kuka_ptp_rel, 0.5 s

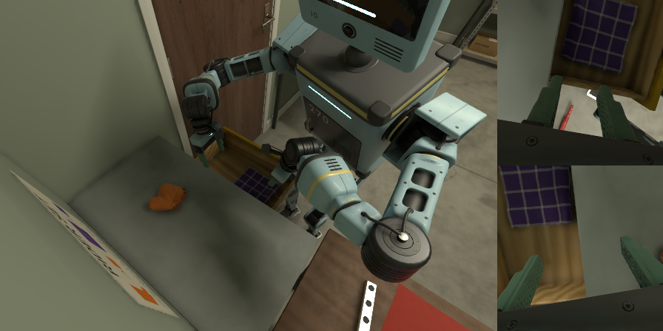R joints 80 45 -55 109 -99 97 -60, 462 -193 912, -6 24 -97, 90 44 5, 88. L joints 115 27 -100 132 -106 68 38, 334 15 921, 9 -28 -96, -94 -34 2, 40. Torso joints 430. Base. Camera 676 334 1617, -34 -48 -81, -83 56 2

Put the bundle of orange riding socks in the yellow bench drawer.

R: PTP_REL {A1 11.41, A2 -15.33, A3 -5.77, A4 -31.10, A5 -10.39, A6 -2.27, A7 -20.50}
R: GRIP(109.5)
L: PTP_REL {A1 2.89, A2 10.72, A3 0.64, A4 -3.06, A5 9.06, A6 2.12, A7 -15.76}
L: GRIP(54.1)
